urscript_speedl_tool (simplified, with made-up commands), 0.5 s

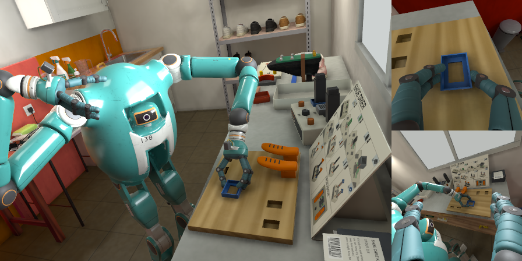R -312 199 731, 91 37 16, 3 34 -94, 126, tips 0 -75 146, 12 74 147, -12 74 147. L 2 603 778, -28 71 -65, -86 12 49, 47, tips 0 32 145, 12 -29 146, -12 -35 146. Base. Camera 644, -9 44 89, 98 20 0

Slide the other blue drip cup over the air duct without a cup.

right: speedl(in_tool([0.000, 0.000, 0.000, 0.00, 0.00, 0.00]), a=5)
right: rq_move(0)
right: set_thumb([0.000, 0.000, 0.000])
right: set_index([0.000, 0.000, 0.000])
right: set_middle([0.000, 0.000, 0.000])
left: speedl(in_tool([0.052, -0.026, -0.088, 0.07, -0.01, -0.07]), a=5)
left: rq_move(192)
left: set_thumb([0.000, 0.023, 0.009])
left: set_index([0.000, -0.015, 0.006])
left: set_middle([0.000, -0.013, 0.005])
set_base([0.000, 0.000, 0.000])
